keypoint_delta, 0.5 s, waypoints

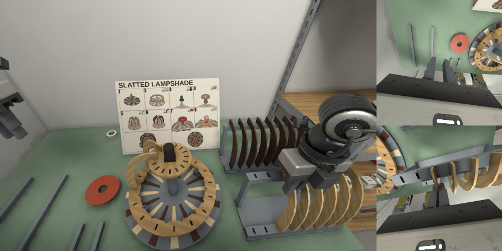R 243 346 194, 0 100 0, 100 0 10, 4. L -406 235 271, 0 100 0, 100 0 -6, 18. Base. Head 2 38. Camera 507, 0 62 78, 100 0 0

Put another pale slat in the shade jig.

R458451500505500504496500500 L500500500
